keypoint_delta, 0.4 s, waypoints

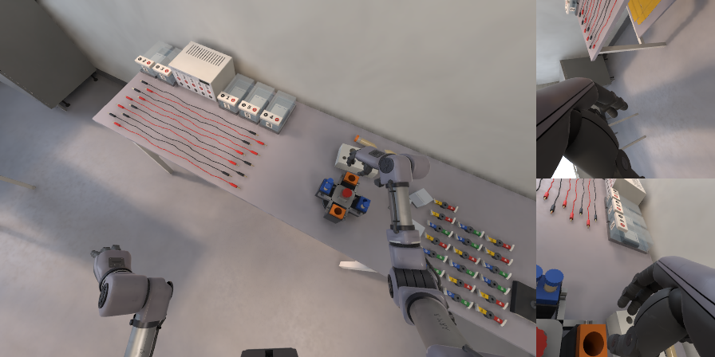R 340 742 331, -2 100 0, -53 -1 85, 34, tips 15 23 125, 23 72 125, 5 71 125, -11 40 66, -27 37 59. L -449 655 -41, -68 64 -36, 24 -27 -93, 96, tips 15 12 123, 26 -105 124, 5 -106 125, -16 -106 122, -40 -102 103. Base. Camera 916, 0 93 36, 100 0 0

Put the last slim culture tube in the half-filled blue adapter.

R599504547490499489516500510t500500500i500500500m500500500r500500500l500501499 L500500500499499500499499500 B500500500
